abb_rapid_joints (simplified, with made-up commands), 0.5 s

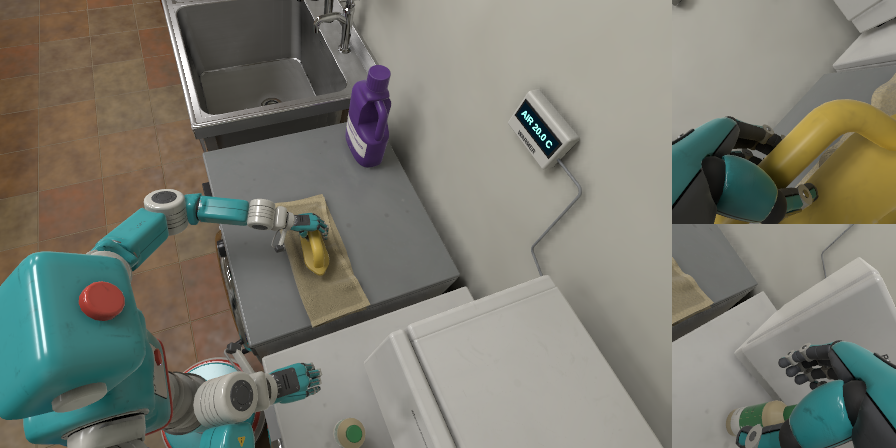R joints 133 53 -99 134 80 -83 82, 313 -106 242, 8 0 -100, 100 0 8, 50, tips 10 1 82, 14 61 83, 3 61 82, -8 61 80, -18 62 71. L joints 46 54 -48 87 52 -27 25, 468 208 69, 38 -24 -89, -90 11 -41, 22, tips 9 -14 82, 14 -47 84, 3 -46 83, -9 -42 81, -18 -45 72. Torso joints 368. Camera 301 -180 906, 23 43 -87, 94 -34 8
T_ROB_R: MoveAbsJ [132.6,53.1,-98.8,134.2,79.9,-83.0,81.9], v10, fine, tool0;
T_ROB_R: g_MoveTo 50.5;
T_ROB_R: Set_thumb [10.1,0.7,82.0];
T_ROB_R: Set_index [13.6,61.1,82.8];
T_ROB_R: Set_middle [2.5,61.0,82.4];
T_ROB_R: Set_ring [-8.0,61.3,80.2];
T_ROB_R: Set_little [-18.2,62.1,70.9];
T_ROB_L: MoveAbsJ [46.4,54.3,-47.6,87.1,52.2,-27.1,25.1], v10, fine, tool0;
T_ROB_L: g_MoveTo 22.3;
T_ROB_L: Set_thumb [9.4,-13.9,82.3];
T_ROB_L: Set_index [14.0,-46.7,83.6];
T_ROB_L: Set_middle [2.6,-45.6,82.8];
T_ROB_L: Set_ring [-9.0,-42.4,80.8];
T_ROB_L: Set_little [-18.2,-45.5,72.5];
Set_torso [368.3];

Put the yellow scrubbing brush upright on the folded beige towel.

T_ROB_R: MoveAbsJ [132.6,53.2,-98.8,134.3,79.9,-83.1,82.0], v10, fine, tool0;
T_ROB_R: g_MoveTo 50.8;
T_ROB_R: Set_thumb [10.0,0.3,81.5];
T_ROB_R: Set_index [13.8,61.9,82.0];
T_ROB_R: Set_middle [2.8,61.4,82.5];
T_ROB_R: Set_little [-18.1,62.3,71.3];
T_ROB_L: MoveAbsJ [47.5,57.7,-46.2,92.1,53.5,-30.8,26.9], v50, fine, tool0;
T_ROB_L: g_MoveTo 60.0;
T_ROB_L: Set_thumb [10.3,4.0,81.8];
T_ROB_L: Set_index [14.0,-66.3,83.2];
T_ROB_L: Set_middle [2.6,-65.6,82.8];
T_ROB_L: Set_ring [-8.4,-66.4,80.2];
T_ROB_L: Set_little [-18.4,-66.3,69.3];
